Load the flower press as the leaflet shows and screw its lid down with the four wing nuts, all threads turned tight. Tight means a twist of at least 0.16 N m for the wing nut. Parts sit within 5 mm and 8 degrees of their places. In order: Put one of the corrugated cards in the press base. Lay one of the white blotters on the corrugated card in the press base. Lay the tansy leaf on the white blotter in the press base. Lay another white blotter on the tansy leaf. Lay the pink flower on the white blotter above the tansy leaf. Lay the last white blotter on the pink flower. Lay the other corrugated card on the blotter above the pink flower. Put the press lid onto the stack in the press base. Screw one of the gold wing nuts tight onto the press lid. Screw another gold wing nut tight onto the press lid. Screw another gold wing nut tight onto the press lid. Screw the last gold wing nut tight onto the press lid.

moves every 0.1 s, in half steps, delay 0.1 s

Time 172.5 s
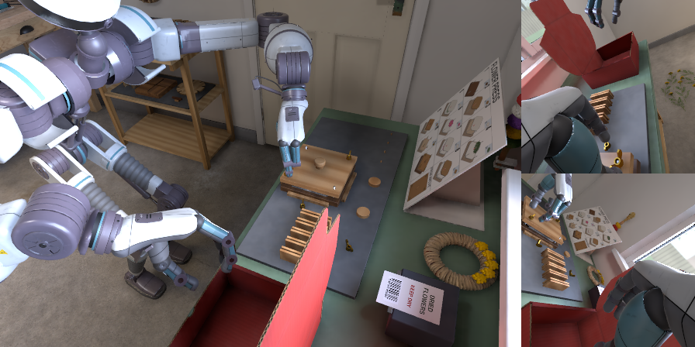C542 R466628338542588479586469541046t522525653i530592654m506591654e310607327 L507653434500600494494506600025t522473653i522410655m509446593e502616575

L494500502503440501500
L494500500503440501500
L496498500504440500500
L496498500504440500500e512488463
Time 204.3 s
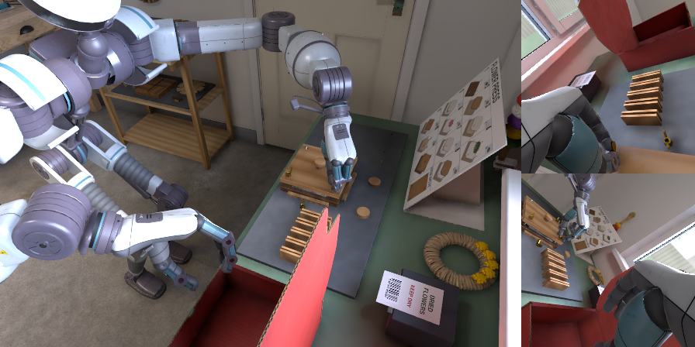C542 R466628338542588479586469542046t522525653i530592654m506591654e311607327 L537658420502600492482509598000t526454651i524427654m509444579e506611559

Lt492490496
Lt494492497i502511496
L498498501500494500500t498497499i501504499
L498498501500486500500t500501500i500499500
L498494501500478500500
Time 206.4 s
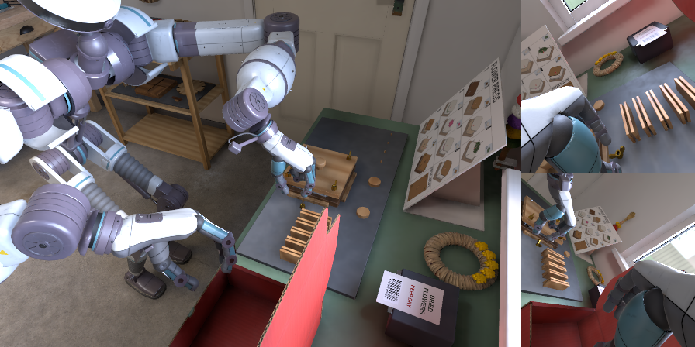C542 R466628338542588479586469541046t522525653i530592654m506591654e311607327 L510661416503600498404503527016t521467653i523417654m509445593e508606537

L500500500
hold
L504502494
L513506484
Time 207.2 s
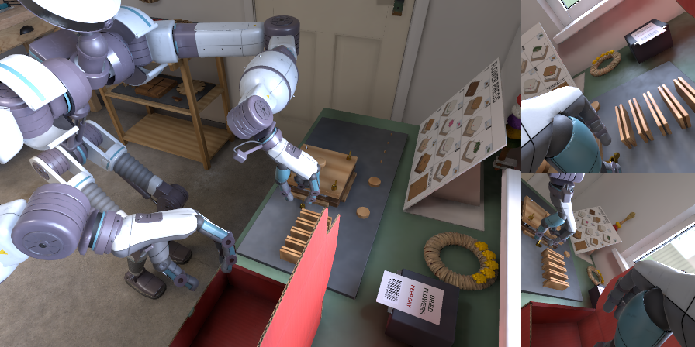C542 R465628338542588479586469541046t522525653i530592654m506591654e311607327 L513665413502600499404503527016t521467653i523417654m509445593e508607534

L502532499
L500524500
L500514500
L498506501
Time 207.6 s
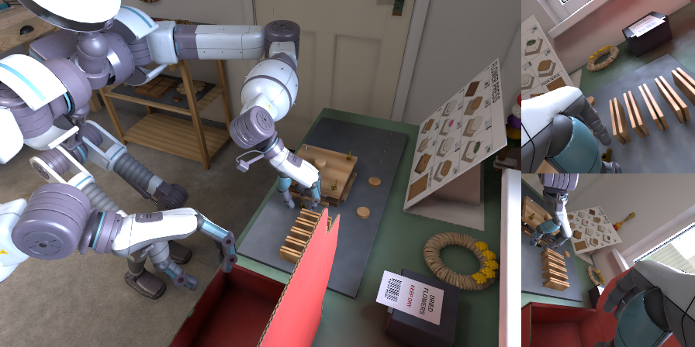C542 R466628338542588479586469542046t522525653i530592654m506591654e311607327 L513671412503600498404503527016t521467653i523417654m509445593e508611534

hold
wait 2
Lt500497500i500501501
L500500500t500495500i500503501
Li501504500
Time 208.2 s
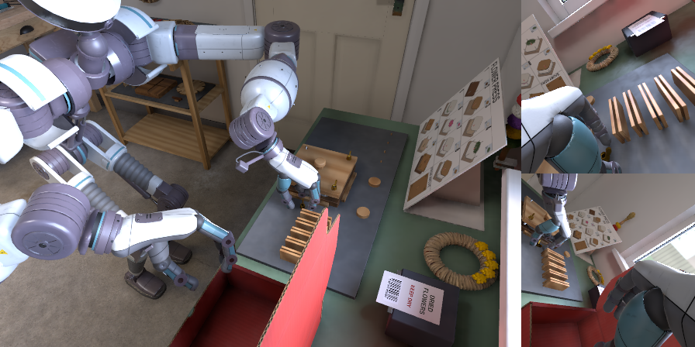C542 R465628338542588479586469541046t522525653i530592654m506591654e311607327 L513671412503600498404503527015t522466653i523417655m509445593e508611534

L502500499t500495500i501507500
Lt500495500i501507500
hold
Lt500495500i501506500
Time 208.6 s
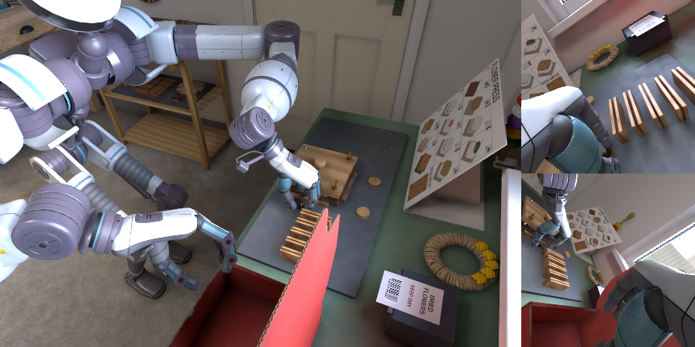C542 R465628338542588479586469541046t522525653i530592654m506591654e311607327 L513671412503600498404503527005t522460653i524424655m509445593e508611534

Lt500495500i501506500
Lt500495500i501506500
Lt499495500i500507500
Lt499495500
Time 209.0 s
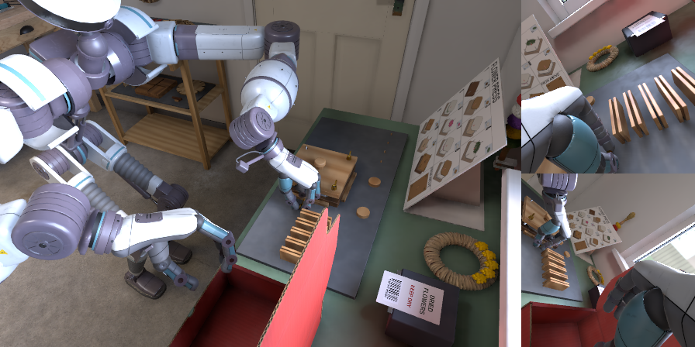C542 R465628338542588479586469541046t522525653i530592654m506591654e311607327 L513671412503600498404503527000t522454653i525431656m509445593e508611534

Lt499495500
Lt501494498i501507498m500500499
Lt501489495i502513495m500501496
Lt502484493i503519492
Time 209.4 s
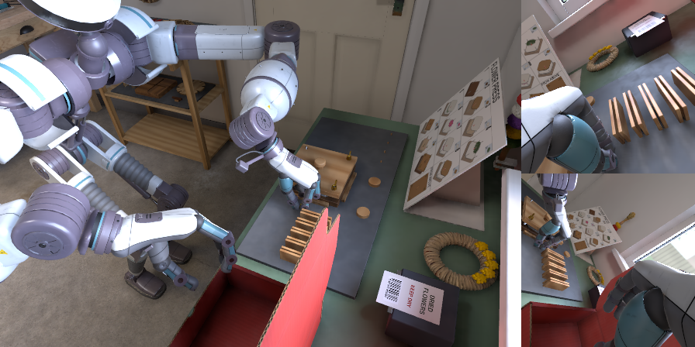C542 R465628338542588479586469541046t522525653i530592654m506591654e311607327 L513671412503600498404503527000t521452654i525433656m509445593e508611534

L500498500i503517493m500501496
L496484501500504500500t502483494m500500496
L488468502500512500500i503516494m500500496e501478513
L475458507500526500500m500500496e501470525
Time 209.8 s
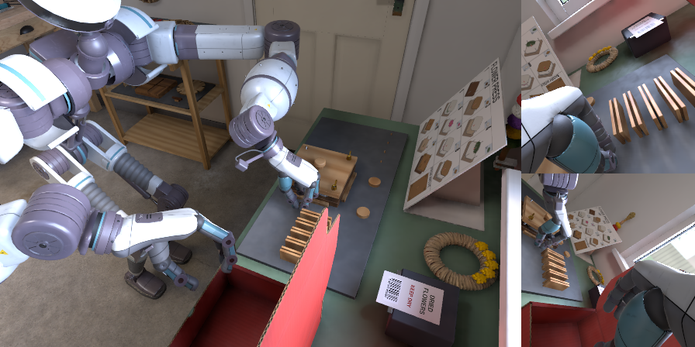C542 R466628338542588479586469541046t522525653i530592654m506591654e311607327 L513669412503600498404503528000t521452653i525435655m509446587e508611534

L465458509500538500500m500500496e501474540
L457482512501544502500e499492543
L459506509501542502500m500500496e499504543
L462532508501532502500e500516532
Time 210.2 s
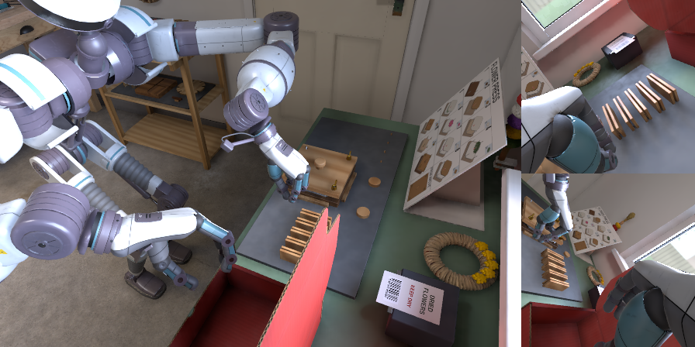C542 R465628338542588479585469542046t522525653i530592654m506591654e310607327 L505663414503600498414503552000t521451653i525434655m509446583e508606541

L474538506498520501500e498520522
L484534504t503484495m500499498
L494524502
hold
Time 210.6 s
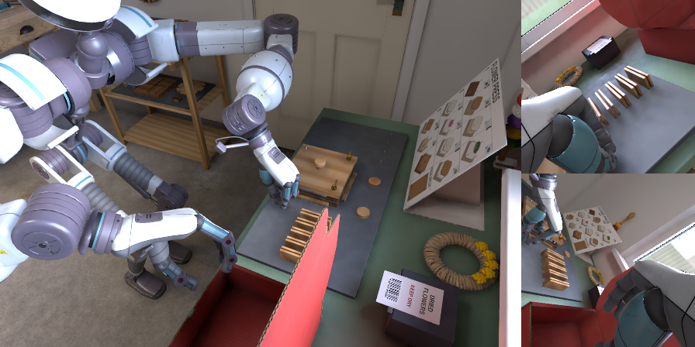C542 R465628338542588479586469541046t522525653i530592654m506591654e310607327 L501670415502600498422503562000t521451653i525434655m509445580e508610545

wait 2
L500500500
hold
L500500500500502500500t501492497i501509497
Lt500501500i500501500
Li500499500
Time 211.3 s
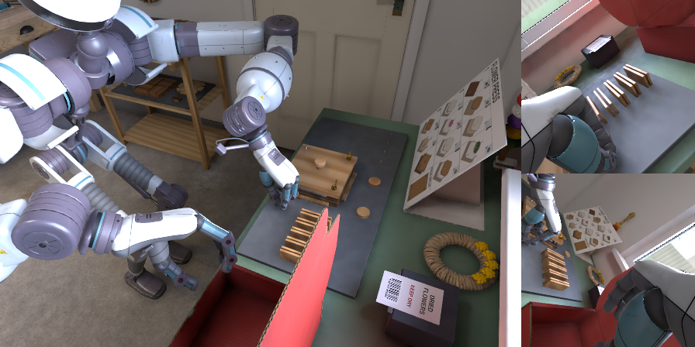C542 R465628338542588479586469541046t522525653i530592654m506591654e310607327 L501671415502600497422503562000t521451653i525434655m509445579e508611545

hold
Lt501500500i500499500
Lt500501500
Lt500505500i499495499m500500501
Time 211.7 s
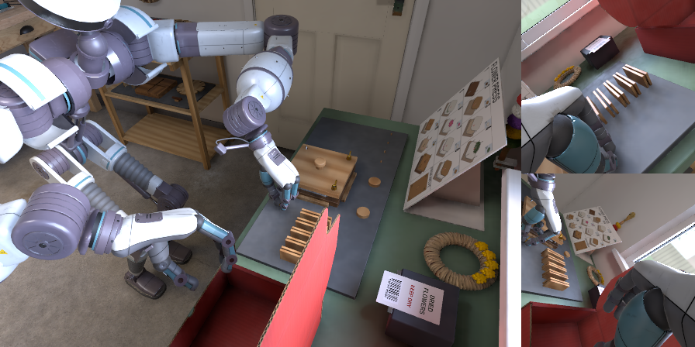C542 R465628338542588479586469541046t522525653i530592654m506591654e310607327 L501671415502600497422503563000t521453653i525432656m509445579e508611545

Lt500510500i498487500m500501507
Lt500511500i498488499m500502509
Lt500511500i498489500m500500506
Lt500506500m500500503
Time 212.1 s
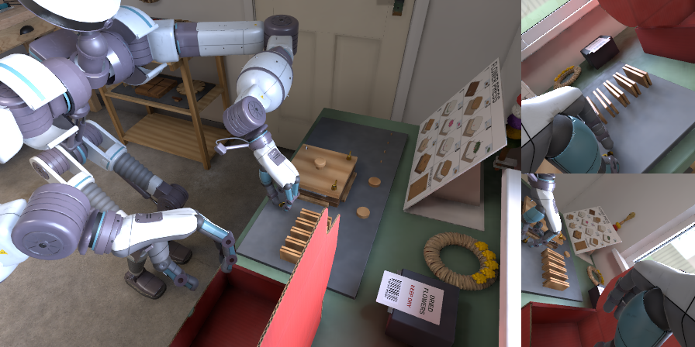C542 R465628338542588479586469541046t522525653i530592654m506591654e310607327 L501671415502600497422503563007t521461653i524422655m509446585e508611545

Lm500500503
Lm500501504
Lm500500503
Lm500500503
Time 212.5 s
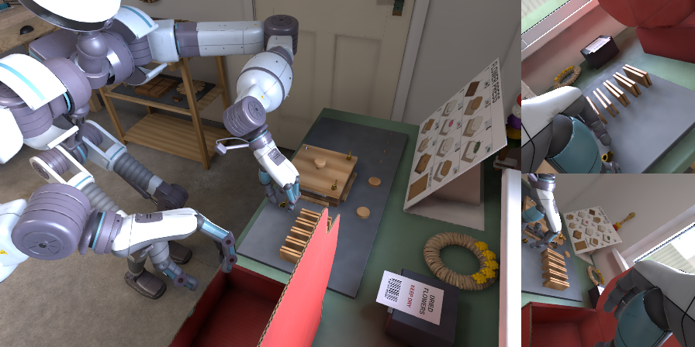C542 R465628338542588479586469541046t522525653i530592654m506591654e310607327 L501671415502600497422503563015t521467653i523417655m509447590e508611545

Lm500499502
L501488502
L505468507
L512452515
L523450526e498468529
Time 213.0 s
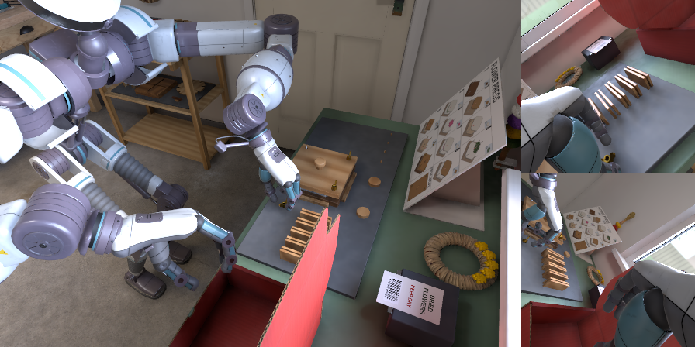C542 R466628338542588479586469541046t522525653i530592654m506591654e310607327 L501668416502600497422503562016t521468653i523417655m509446592e508609546

L523462527
hold
hold
hold
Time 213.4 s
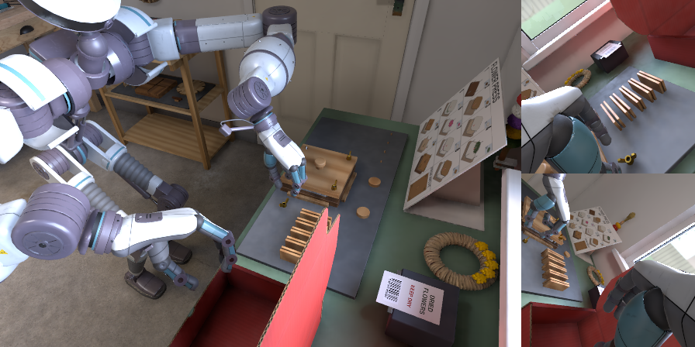C542 R465628338542588479585469542046t522525653i530592654m506591654e311607327 L505661420502600497422503562016t521468653i523417655m509446592e508605552

hold
Lt500498500i500503500
Lt500495500i501506500
Lt500495500
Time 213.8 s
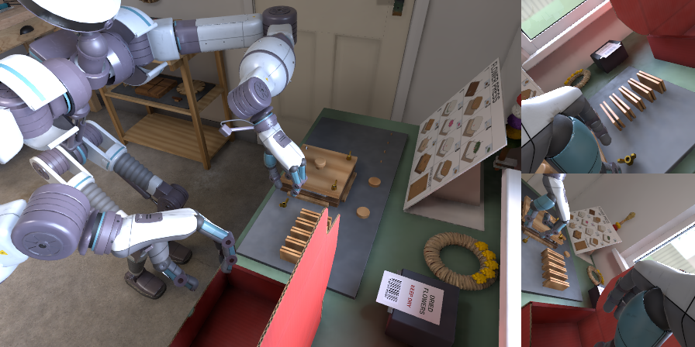C542 R465628338542588479586469541046t522525653i530592654m506591654e311607327 L505661420502600497422503563016t521467653i523417655m509446592e508605551

L500500500t500495500
Lt500498499i500503499
Lt501493498i501508498m500500497
L500502500500498500500t500501500i500501500m499500500
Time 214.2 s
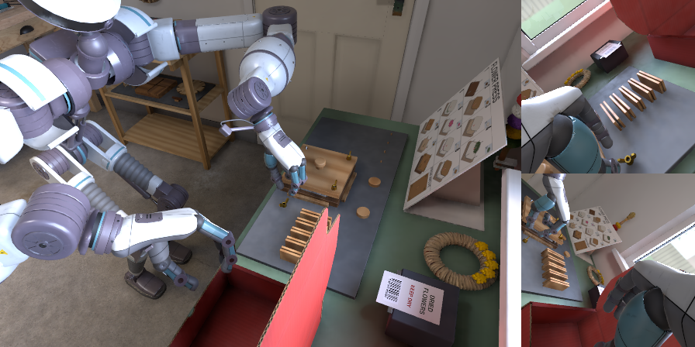C542 R465628338542588479586469541046t522525653i530592654m506591654e311607327 L505661420502600497422503563007t521462653i524423655m509446593e508605551

L499518498500496500500t500496499i500503499m499500500
L500534496502494499500t500492498i501507498m500500497
L501544497502494499500t500501501i500497501m500500501
L502540499
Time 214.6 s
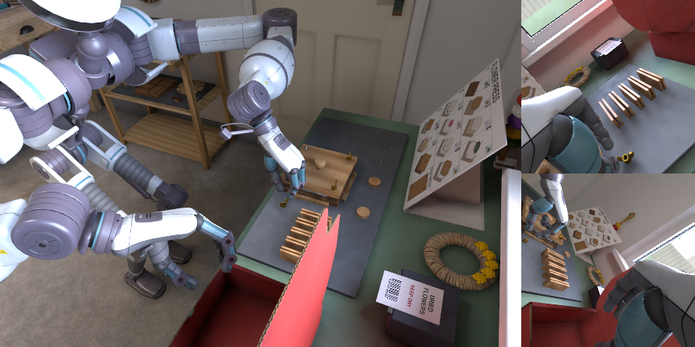C542 R465628338542588479586469541046t522525653i530592654m506591654e311607327 L504664420502600498421503561000t522457652i524428653m508446591e508607550

L499534503i499493502e499514498
L500522500e500506500
L500510500
hold
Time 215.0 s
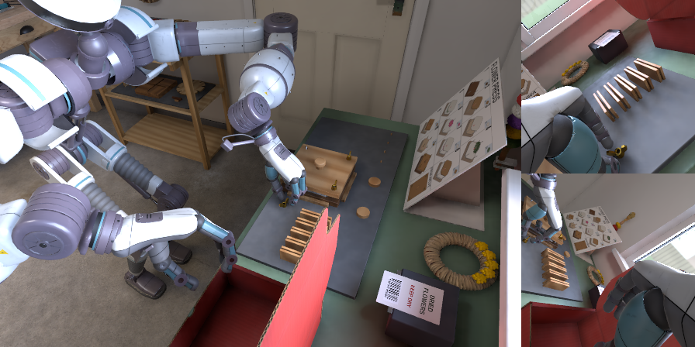C542 R466628338542588479586469542046t522525653i530592654m506591654e311607327 L505671420502600498420503559005t522460653i524424655m508446593e508610549

hold
hold
L500500500t500496500i500504500
L500498500t500494500i501505500
Li501505500
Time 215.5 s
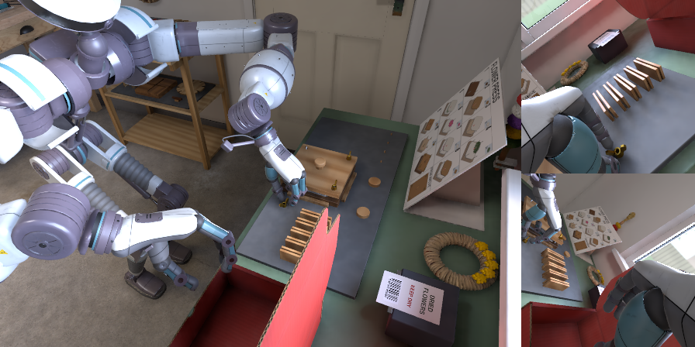C542 R465628338542588479586469541046t522525653i530592654m506591654e311607327 L505671420502600498420503559004t522459653i524425655m508446593e508610549

Lt500495500i501506500
Lt499495500i500505500
Li500506500
Lt500495500
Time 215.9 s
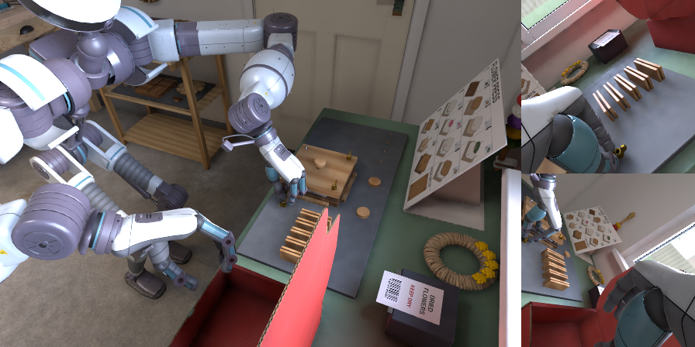C542 R465628338542588479586469541046t522525653i530592654m506591654e311607327 L505671420502600498420503559000t521453654i525431655m508446593e508610549

Lt501497498i501505498
Lt502491496i502511495m500500497
Lt502485494i503516493m500501496
Lt502484494
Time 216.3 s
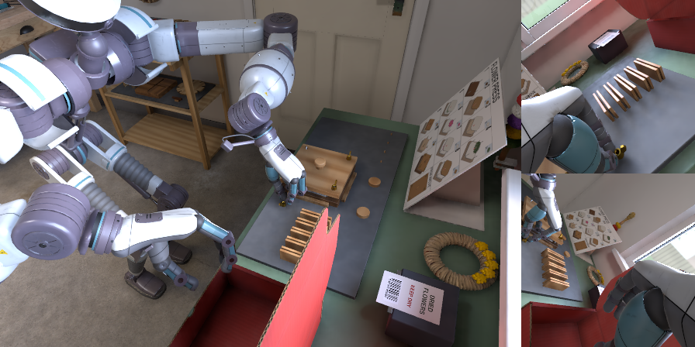C542 R465628338542588479586469541046t522525653i530592654m506591654e311607327 L505671420502600498420503559000t521452653i525434655m508446591e508610549

L500498500m500500496
L500482500m500500496
L500460500m500500496
L500426500m500500496e501460502
